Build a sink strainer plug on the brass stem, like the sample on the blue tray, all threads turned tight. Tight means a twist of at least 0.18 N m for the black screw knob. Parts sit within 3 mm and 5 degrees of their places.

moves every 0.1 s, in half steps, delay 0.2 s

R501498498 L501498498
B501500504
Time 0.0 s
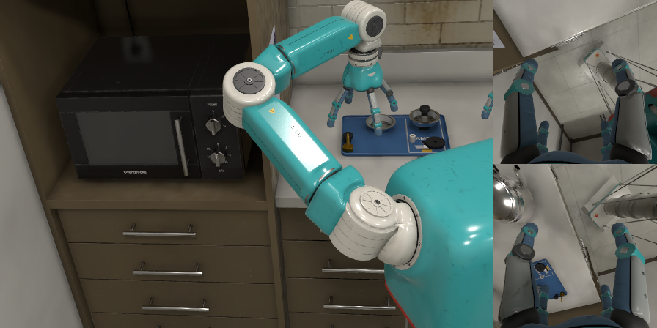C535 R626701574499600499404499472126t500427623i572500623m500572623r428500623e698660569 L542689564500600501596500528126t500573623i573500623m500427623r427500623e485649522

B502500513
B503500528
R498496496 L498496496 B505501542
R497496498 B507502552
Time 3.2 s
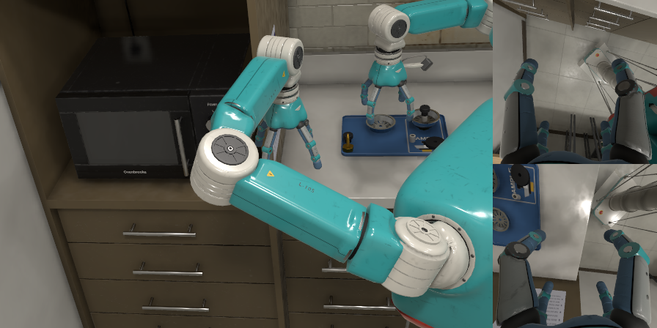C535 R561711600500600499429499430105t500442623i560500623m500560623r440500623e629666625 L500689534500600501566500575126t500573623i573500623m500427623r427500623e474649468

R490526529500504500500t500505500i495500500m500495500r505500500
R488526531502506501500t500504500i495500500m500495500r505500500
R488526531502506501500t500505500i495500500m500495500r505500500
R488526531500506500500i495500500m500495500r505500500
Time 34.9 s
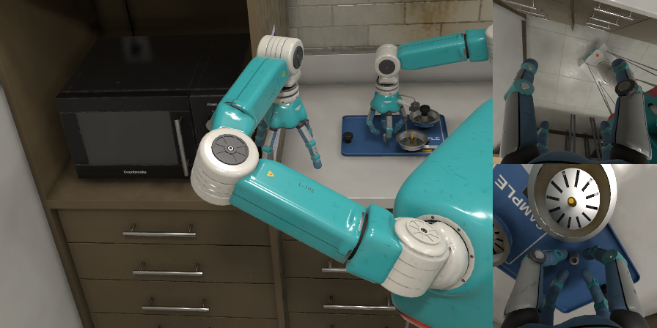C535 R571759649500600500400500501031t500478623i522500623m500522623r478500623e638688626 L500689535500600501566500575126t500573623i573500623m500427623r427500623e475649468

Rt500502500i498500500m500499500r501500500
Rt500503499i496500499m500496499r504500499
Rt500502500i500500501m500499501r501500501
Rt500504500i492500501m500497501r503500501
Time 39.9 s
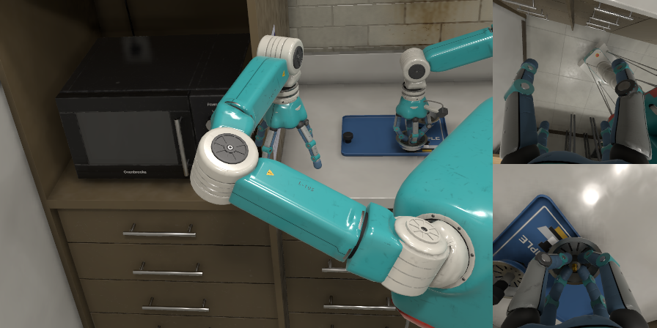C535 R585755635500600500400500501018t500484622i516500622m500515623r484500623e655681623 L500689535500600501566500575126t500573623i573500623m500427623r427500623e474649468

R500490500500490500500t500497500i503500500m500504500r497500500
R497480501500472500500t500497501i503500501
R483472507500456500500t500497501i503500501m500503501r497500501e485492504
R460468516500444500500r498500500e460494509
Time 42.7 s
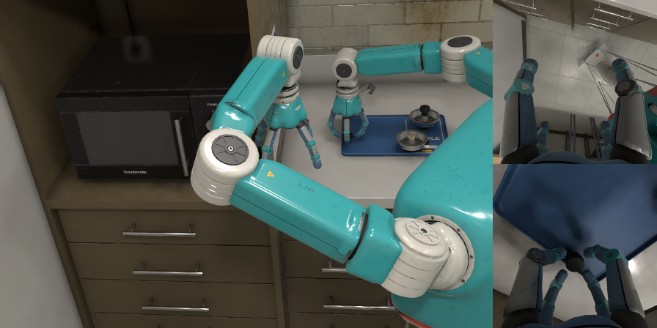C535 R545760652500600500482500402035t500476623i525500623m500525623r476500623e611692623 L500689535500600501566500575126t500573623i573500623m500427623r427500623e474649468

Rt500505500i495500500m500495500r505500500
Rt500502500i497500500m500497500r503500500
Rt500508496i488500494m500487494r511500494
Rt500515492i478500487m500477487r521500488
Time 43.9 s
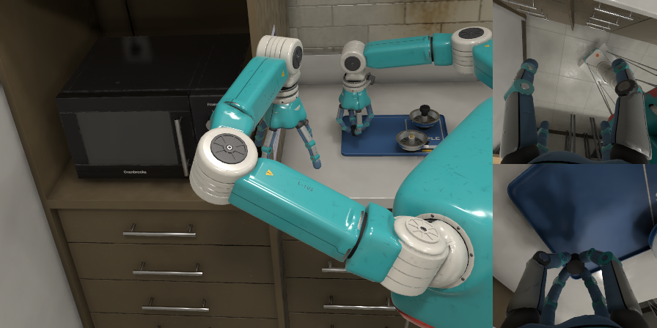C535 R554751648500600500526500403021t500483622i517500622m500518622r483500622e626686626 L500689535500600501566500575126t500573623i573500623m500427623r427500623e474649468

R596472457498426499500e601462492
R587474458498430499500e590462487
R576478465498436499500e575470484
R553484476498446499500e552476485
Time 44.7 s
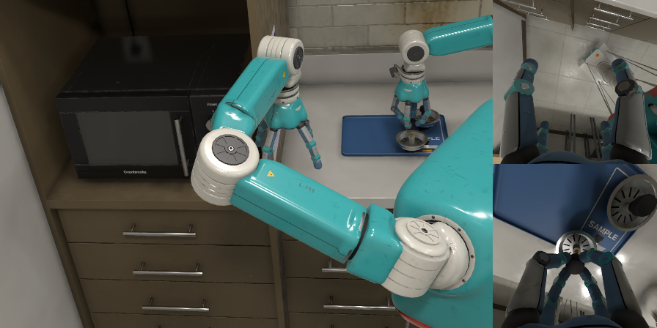C535 R585742634500600500593500463021t500483622i517500622m500518622r483500622e656675623 L500689535500600501566500575126t500573623i573500623m500427623r427500623e475649468

R501496498
hold
hold
hold
R502502501
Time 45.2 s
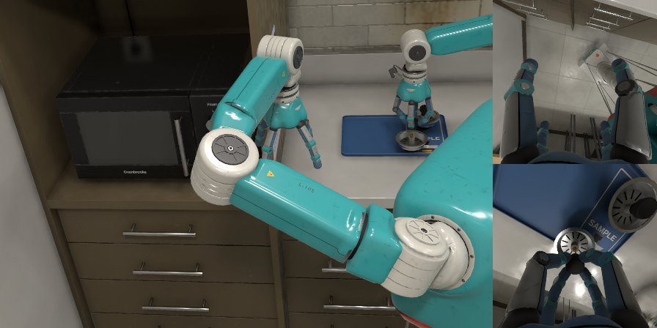C535 R585742634501600500594499466021t500483622i517500622m500518622r483500622e656675622 L500689535500600501566500575126t500573623i573500623m500427623r427500623e475649468

R502508501
R500510500
R499510502
R500508500
R501508498
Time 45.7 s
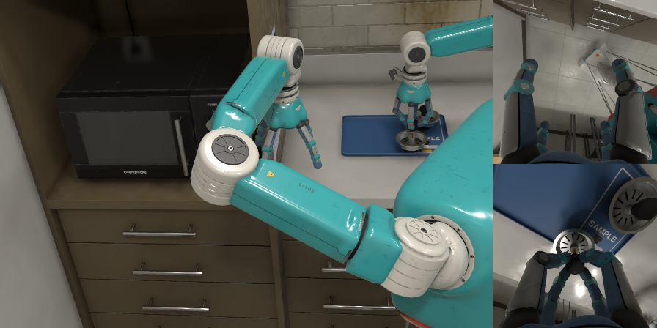C535 R585744635501600500594499466021t500483622i517500622m500518622r483500622e655676623 L500689535500600501566500575126t500573623i573500623m500427623r427500623e475649468

R501508498
R500508500502500501500
R500508500
R501510498
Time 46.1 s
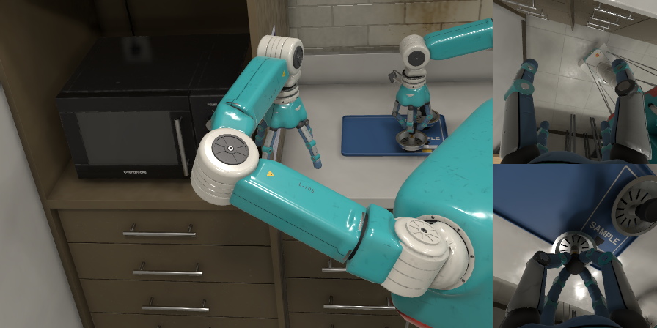C535 R585747635501600500594499466021t500483622i517500622m500518622r483500622e655677623 L500689535500600501566500575126t500573623i573500623m500427623r427500623e475649468

R501510498
R501506498
R501498498
hold
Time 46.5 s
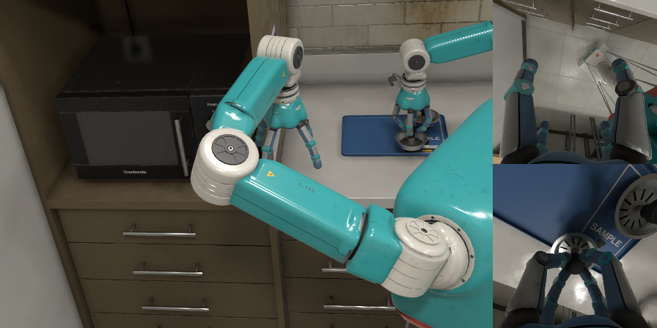C535 R585749635500600500594500466021t500483622i517500622m500518622r483500622e655678623 L500689535500600501566500575126t500573623i573500623m500427623r427500623e475649468

hold
Ri475500485r524500486
hold
hold
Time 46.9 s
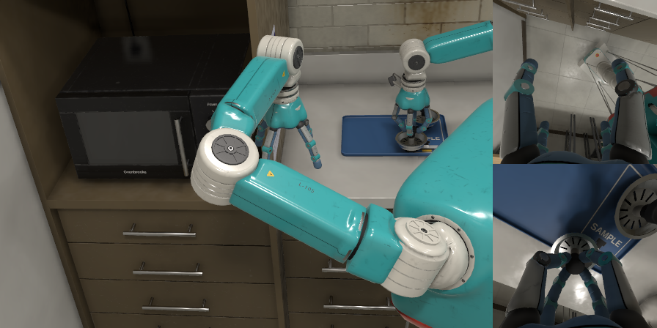C535 R585749635500600500594500466021t500483622i517500622m500518622r483500622e655678623 L500689535500600501566500575126t500573623i573500623m500427623r427500623e475649468

R503504499
R503510499500508500500
R503512499500548500500
R503516499500592500500
R503518499500614500500
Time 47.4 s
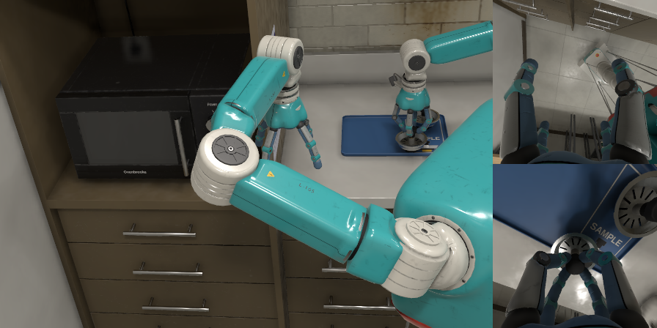C535 R585749635500600501588501452021t500483622i517500622m500518622r483500622e655678623 L500689534500600501566500575126t500573623i573500623m500427623r427500623e475649468

R503520499500618500500i474500483m500473483r525500484
R503520499500618500500
R503520499498618499500e496506502
R501518498498618499500t500519488i473500482m500472482r527500483e496504502
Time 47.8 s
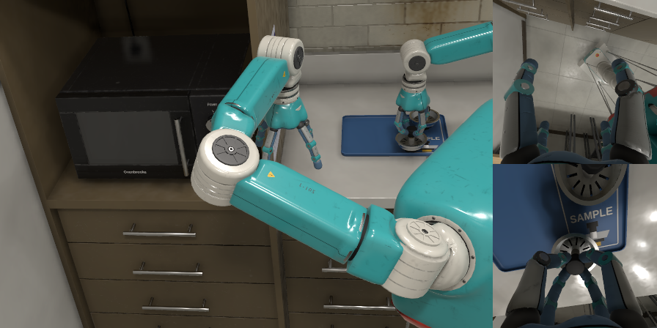C535 R585749635499600501520501402021t500483622i517500621m500517622r483500621e655679623 L501689534499600501566500575126t500573623i573500623m500427623r427500623e475649468

R501518498500618500500i472500482e497502501
R501518498500618500500t500520488m500471481r527500482
R503518499500618500500t500521488i470500481m500470480r529500481
R503518499499618502500t500521487i470500480r529500480
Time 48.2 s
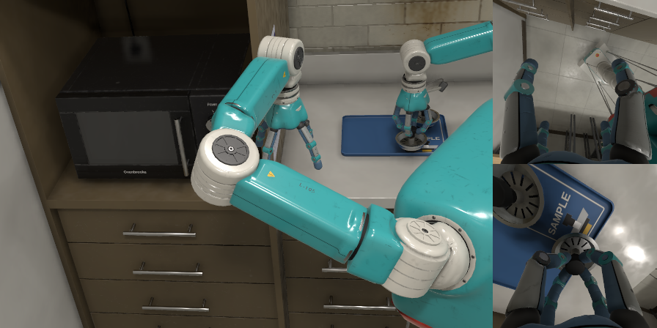C535 R585749635500600501437500422021t500483622i517500621m500517622r483500621e655678623 L501689534500600501566500575126t500573623i573500623m500427623r427500623e475650468

R501518498499618502500
R501518498500618500500
R500518500498618499500
R500518500498618499500e496504502
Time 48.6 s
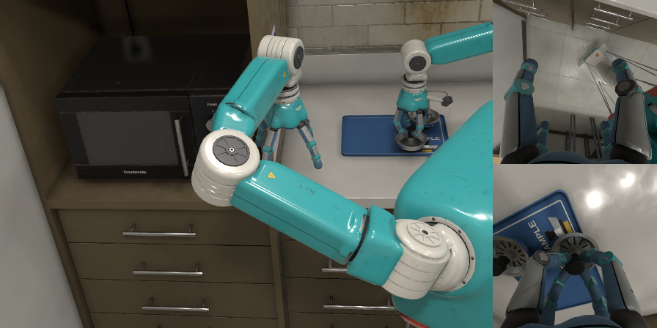C535 R585749635499600501400499499021t500483622i517500621m500517622r483500621e655679623 L501689534499600501566500575126t500573623i573500623m500427623r427500623e475650468

R503518499500618500500e494498501
R502518501500618500500e496506502
R502518501500618500500e499512502
R502518501500618500500e497504501
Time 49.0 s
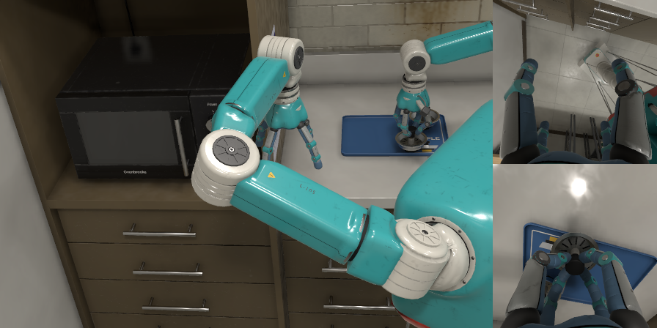C535 R585749635500600500436500577021t500483621i517500621m500517622r483500621e655678623 L500689534500600501566500575126t500573623i573500623m500427623r427500623e475649468

R503518499500618500500
R502518501500618500500
R502518501500618500500
R503518499500618500500
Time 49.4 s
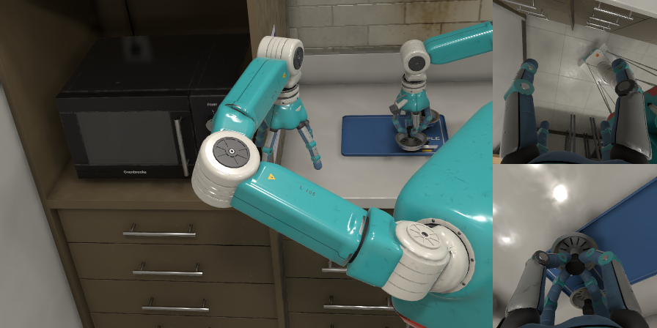C535 R585749635500600500519500598021t500483621i517500621m500517622r483500621e655678623 L500689534500600501566500575126t500573623i573500623m500427623r427500623e475650468

R503518499500618500500
R503518499500618500500
R503516499500610500500
R503516499500570500500
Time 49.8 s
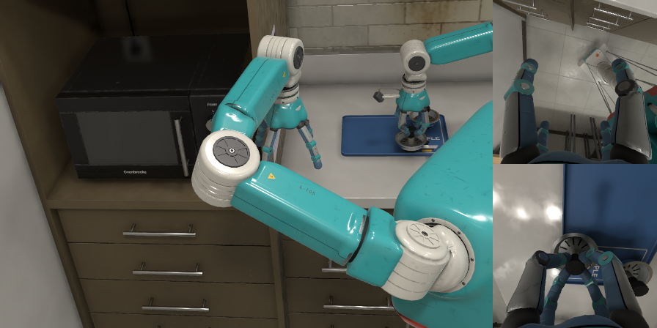C535 R585749635499600500588500548021t500484621i517500621m500517622r483500621e655678623 L501689534500600501566500575126t500573623i573500623m500427623r427500623e475650468

hold
hold
hold
R503504499t500511495i483500492m500483492r516500492
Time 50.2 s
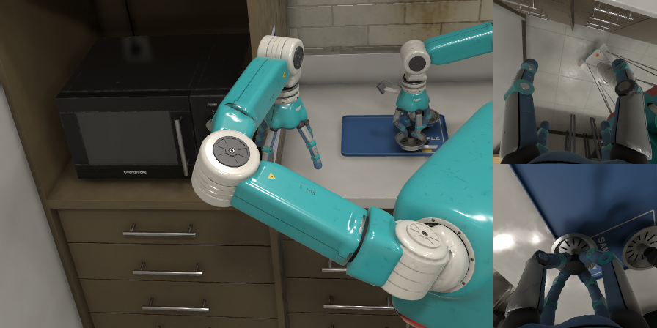C535 R585749635499600501598501519021t500484621i517500621m500517622r483500621e655679623 L501689534500600501566500575126t500573623i573500623m500427623r427500623e475650468

R503494499t500501500i499500500m500499500r501500500
R503492499498502499500t500499500i501500500m500501500r499500500
R503494499500500500500t500498500i502500500m500502500r498500500
R501496498500488500500t500497499i503500499m500503499r497500499
R500496500500472500500t500497499
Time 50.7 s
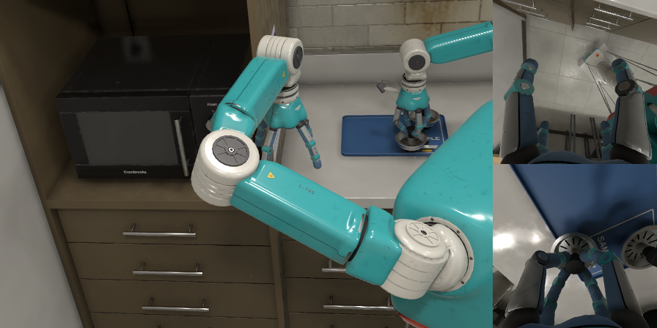C535 R585749635500600500598500519025t500481622i519500622m500520623r481500622e655678623 L500689535500600501566500575126t500573623i573500623m500427623r427500623e475650468

R500496500500446500500
R501498498500422500500t500497501i503500501m500503501r497500501
R501498498500402500500
R501498498498390499500t500497501i503500501m500503501r497500501
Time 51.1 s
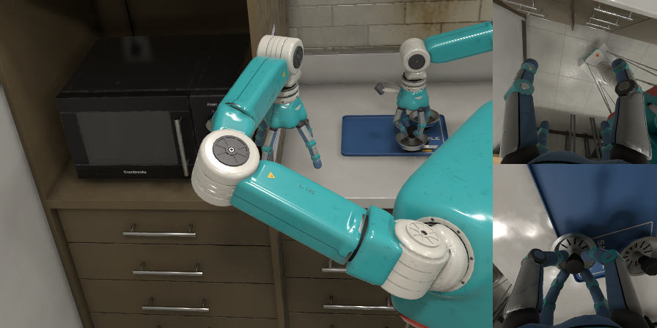C535 R585748635500600500588500548031t500478621i522500621m500522622r479500621e655679623 L500689535500600501566500575126t500573623i573500623m500427623r427500623e475650468

R501498498498384499500i502500501
R501498498498382499500i502500501r498500501e500496500
R503498499500382500500
R500496500500384500500
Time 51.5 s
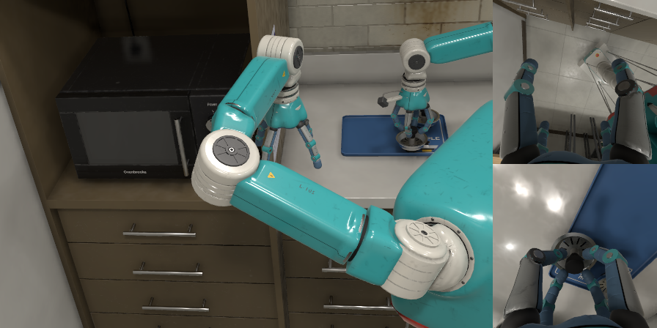C535 R585749635500600500523500597036t500475623i525500623m500525623r476500622e655679623 L500689535500600501566500575126t500573623i573500623m500427623r427500623e475650468

R501498498498384499500
R501498498498384499500
R501498498498382499500
R501498498500382500500e500498500
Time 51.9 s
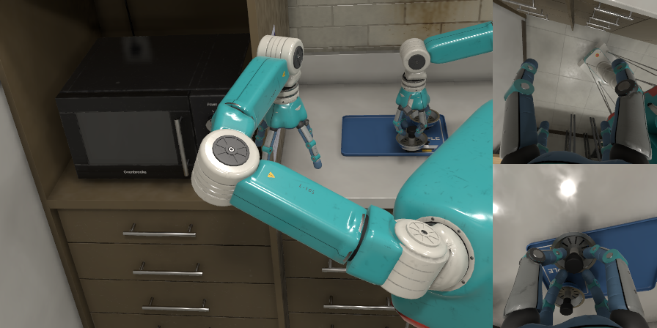C535 R585749635500600500440500580037t500475623i525500623m500525623r475500623e655679623 L500689535500600501566500575126t500573623i573500623m500427623r427500623e475650468

R502498501500382500500
R502496501498382499500
R501498498498382499500
R501498498498382499500
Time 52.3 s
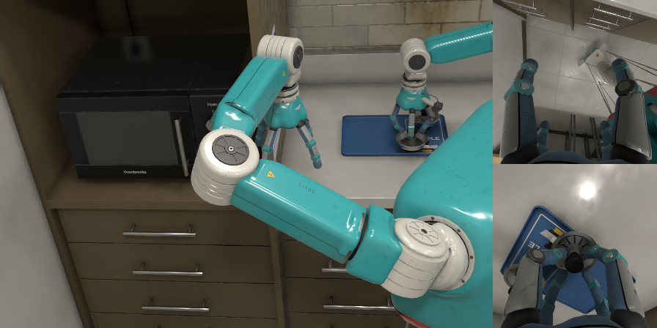C535 R585749635500600500400500503037t500475623i525500623m500525623r475500623e655679623 L500689535500600501566500575126t500573623i573500623m500427623r427500623e475650468

R501496498500382500500e498494499
R501496498500382500500
R501496498498384499500
R501498498498384499500
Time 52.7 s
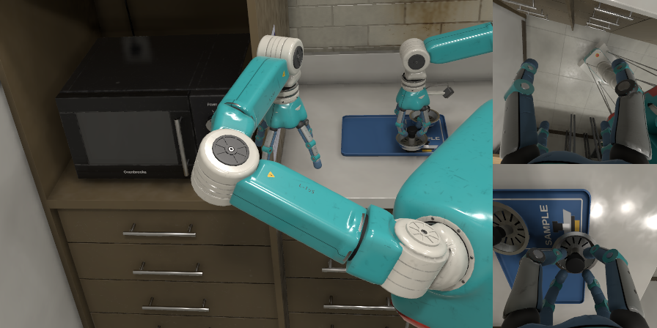C535 R585749635500600500435500424037t500475623i525500623m500525623r475500623e655679623 L500689535500600501566500575126t500573623i573500623m500427623r427500623e475651468

R501500498498382499500
R501498498500382500500
R500496500500384500500
R503496499498382499500i499500500e500494500
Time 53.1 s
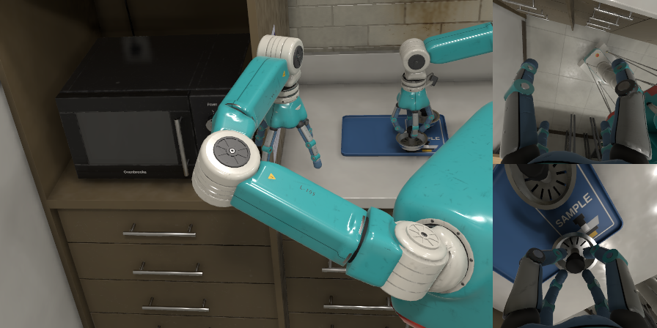C535 R585749635500600500518500402037t500475623i525500623m500525623r475500623e655680623 L500689535500600501566500575126t500573623i573500623m500427623r427500623e475650468

R503498499498382499500t500503499i494500498m500494498r506500498
R500498500499392502500t500502500i497500500m500497500r503500500
R501498498500432500500t500506500i496500500m500496500r504500500
R501496498500476500500t500503501i497500501m500497501r503500501
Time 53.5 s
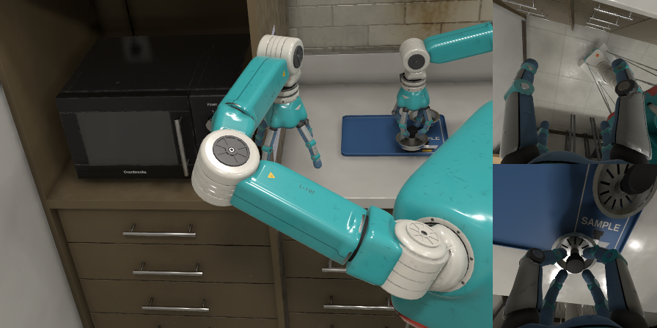C535 R585749635500600500587500451033t500476622i523500622m500523622r477500622e655679623 L500689535500600501566500575126t500573623i573500623m500427623r427500623e475650468

Rt500503501i496500501m500496501r504500501
Rt500504500i495500500m500496500r504500500
Rt500504498i493500497m500494497r506500497
Rt500510494i484500491m500484491r516500491
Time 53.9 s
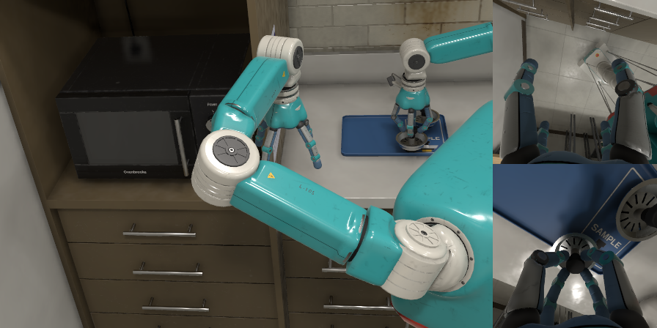C535 R585748635500600500595500470026t500480623i519500624m500520624r480500624e655679623 L500689535500600501566500575126t500573623i573500623m500427623r427500623e475650468

Rt500514492i478500487m500478487r522500487
Rt500515491i476500485m500476486r524500486
Rt500519489i472500481m500472482r528500482
R501498498t500519488i470500479m500471480r529500480
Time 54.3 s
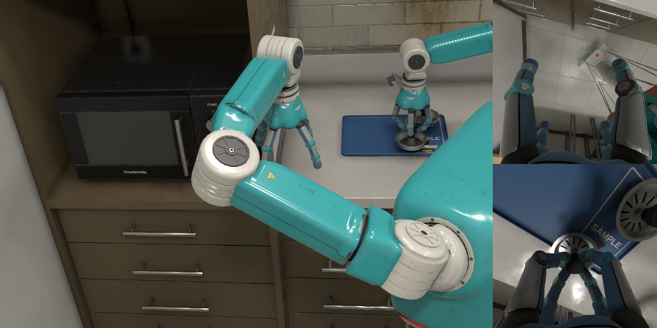C535 R585749635500600500595500470021t500483622i517500622m500518622r482500622e655680623 L500689535500600501566500575126t500573623i573500623m500427623r427500623e475650468

R501502498t500520488r530500480
R501508498500508500500m500471480
R503510499500550500500
R503514499500594500500
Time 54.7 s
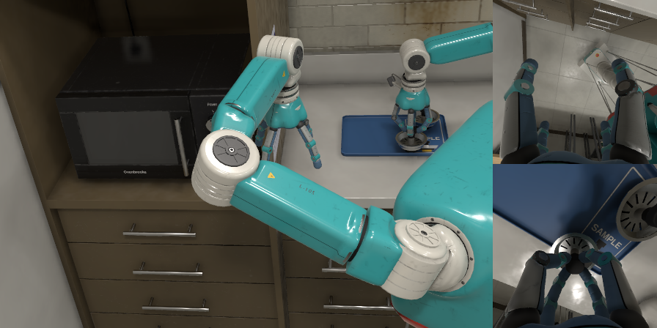C535 R585749635500600500595500469021t500484621i517500622m500517622r483500622e655680623 L500689535500600501566500575126t500573623i573500623m500427623r427500623e475650468

R503516499500614500500
R503518499500618500500e497500501
R503518499500618500500e497500501
R501518498500618500500
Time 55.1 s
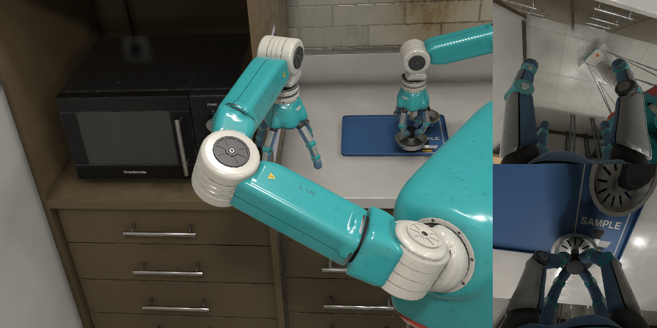C535 R585749635499600500554501416020t500484621i517500622m500517621r483500622e655680623 L501689534500600501566500575126t500573623i573500623m500427623r427500623e475650468

R501518498498618499500
R501518498498618499500
R501518498500620500500
R503518499500620500500
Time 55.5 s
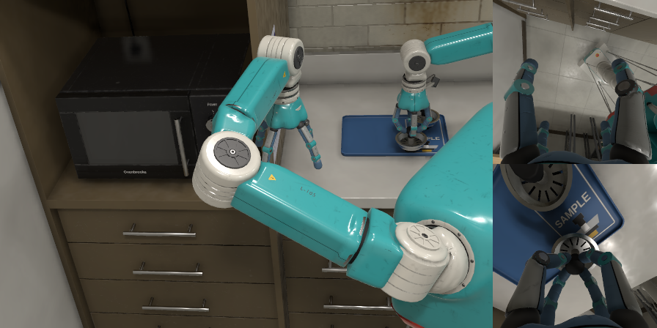C535 R585749635500600500468500405020t500484621i517500622m500517621r483500622e655680623 L501689534499600501566500575126t500573623i573500623m500427623r427500623e475651468

R503516499500618500500
R501516498500618500500e496502502
R501518498500620500500e496504502
R502518501499620502500e497502501
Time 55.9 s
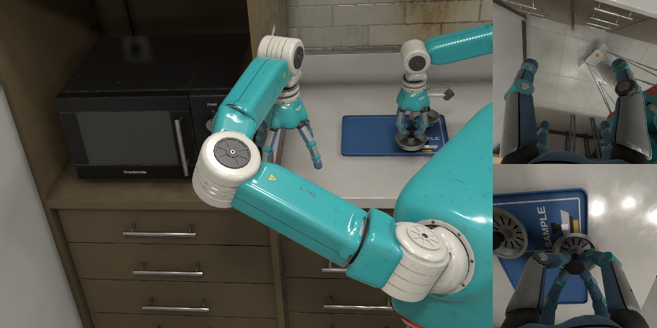C535 R585749635500600501406500465020t500483621i517500622m500517621r483500622e655680623 L501689534500600501566500575126t500573623i573500623m500427623r427500623e475650468

R502516501499618502500e500504500
R502516501500618500500
R502516501500620500500
R503516499500620500500
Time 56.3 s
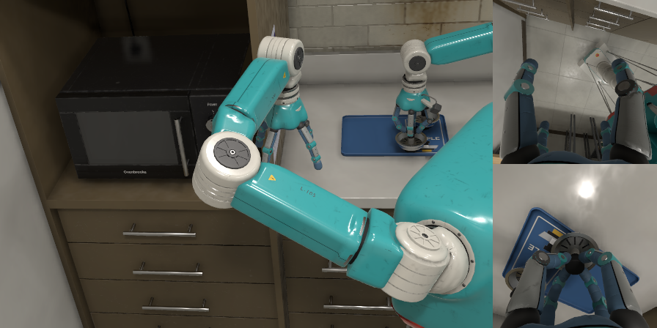C535 R585749635499600501414499551020t500483621i517500622m500517621r483500622e655679623 L501689534500600501566500575126t500573623i573500623m500427623r427500623e475650468

R503516499500618500500
R502516501500618500500
R503516499500620500500
R503516499500620500500e496504502
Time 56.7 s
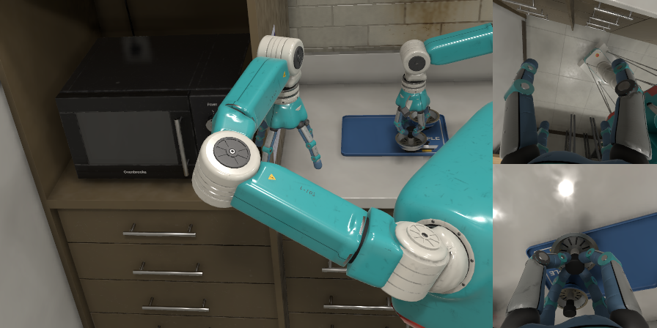C535 R585749635500600501485499599020t500484621i517500622m500517621r483500622e655680623 L500689534500600501566500575126t500573623i573500623m500427623r427500623e475650468

R503516499500620500500e497498501
R503516499500618500500
R504516501500618500500
R504516501500610500500
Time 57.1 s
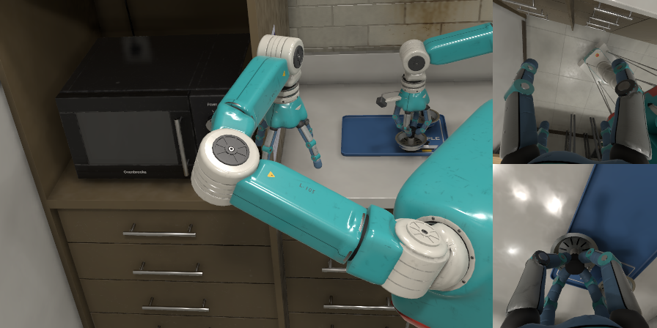C535 R585749635500600501568500573020t500484621i517500622m500517621r483500622e655679623 L501689534500600501566500575126t500573623i573500623m500427623r427500623e475651468

R503516499500570500500
R503516499498526499500
hold
hold
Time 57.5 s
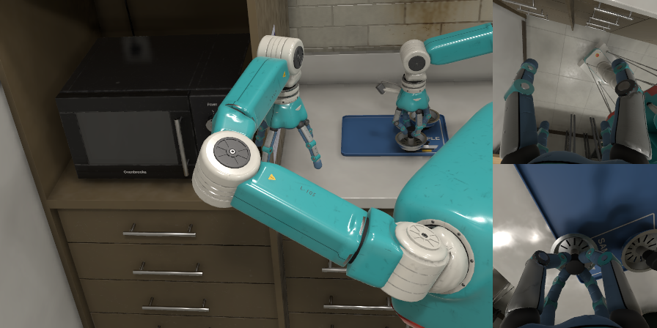C535 R585749635499600500598501519020t500484621i517500622m500517621r483500622e655680623 L501689534500600501566500575126t500573623i573500623m500427623r427500623e475651468

R504504498t500510495i484500492m500484492r517500492
R504496498t500499500i499500500m500499500r501500500
R503494499t500499500i501500500m500501500r499500500
R503496499501498498500t500498500i502500500m500502500r498500500
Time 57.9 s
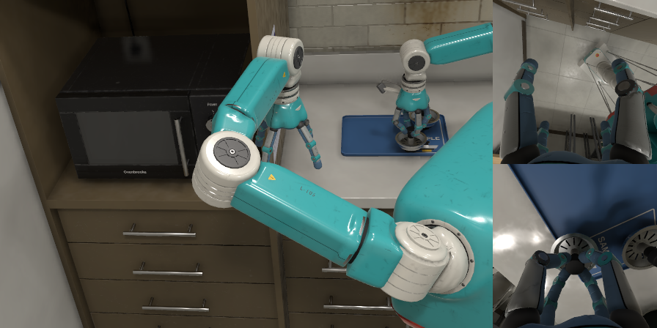C535 R585749635500600500598500518021t500483621i517500622m500518622r482500622e655679623 L500689535500600501566500575126t500573623i573500623m500427623r427500623e475651468

R501496498503488499500t500497499i503500499m500503499r497500499
R501498498500474500500t500497500
R501498498500448500500t500498500m500502500
R501498498500422500500t500498501i503500501m500502501r497500501
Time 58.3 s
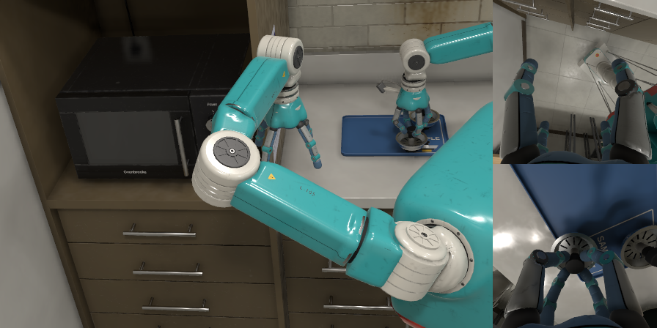C535 R585749635500600500597500525028t500480621i520500622m500521622r479500622e655679623 L500689535500600501566500575126t500573623i573500623m500427623r427500623e475651468

R501496498498402499500t500497501i504500501m500503501r497500501
R502496501498390499500t500497501m500503501r497500501
R500498500498384499500e500494500
R501498498498382499500t500498501
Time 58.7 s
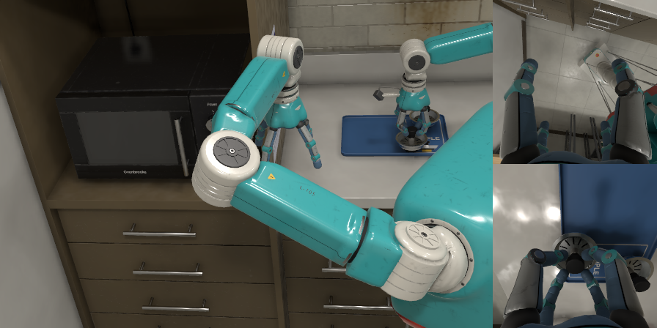C535 R585749635500600500564500577033t500477622i524500622m500523622r477500622e655680623 L500689535500600501566500575126t500573623i573500623m500427623r427500623e475650468

R501498498497382501500i501500501
R501498498498384499500r499500500
R501498498500382500500
R501498498500382500500
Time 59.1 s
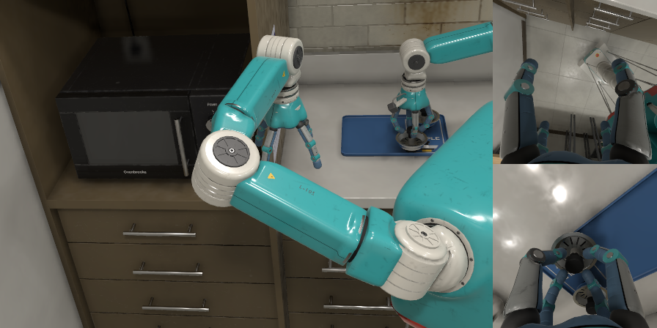C535 R585749635500600500481500598037t500474623i525500623m500525623r475500623e655680623 L500689535500600501566500575126t500573623i573500623m500427623r427500623e475650468

R503498499498384499500
R503498499498382499500e497496501
R500498500498382499500
R500496500500382500500
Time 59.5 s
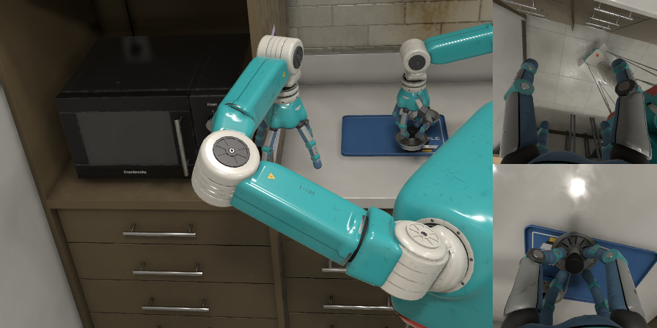C535 R585749635500600500412500547037t500474623i526500623m500525623r475500623e656680623 L500689535500600501566500575126t500573623i573500623m500427623r427500623e475650468

R501498498498382499500
R501498498498382499500
R501498498498384499500
R501496498500384500500
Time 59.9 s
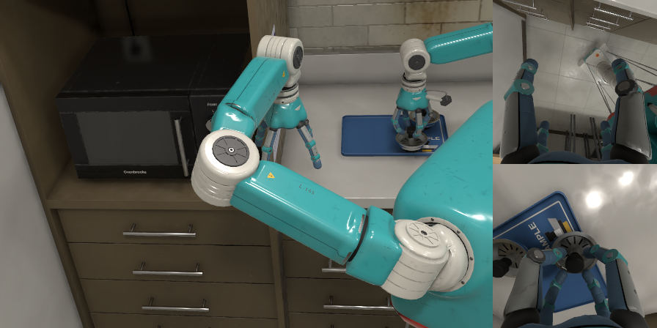C535 R585749635500600500408500460037t500474623i526500623m500525623r475500623e655680623 L500689535500600501566500575126t500573623i573500623m500427623r427500623e475650468

R501496498499384502500e501492498
R501498498498382499500
R501496498498382499500
R500496500500382500500
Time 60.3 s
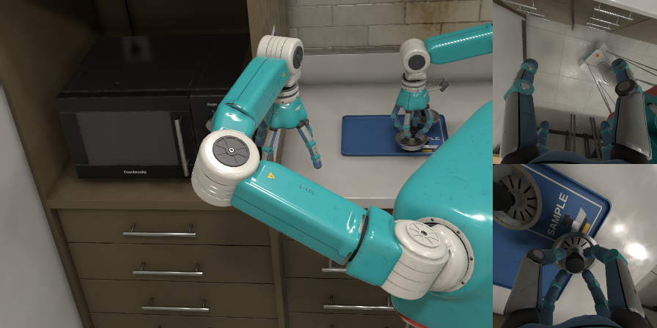C535 R585749635500600500473500404037t500474623i526500623m500525623r475500623e655680623 L500689535500600501566500575126t500573623i573500623m500427623r427500623e475651468

R502498501500384500500
R501498498498382499500t500501499i499500499
R501498498498382499500t500504499i493500498m500495499r505500499
R501498498500390500500t500503500i496500500m500498500r502500500e500494500
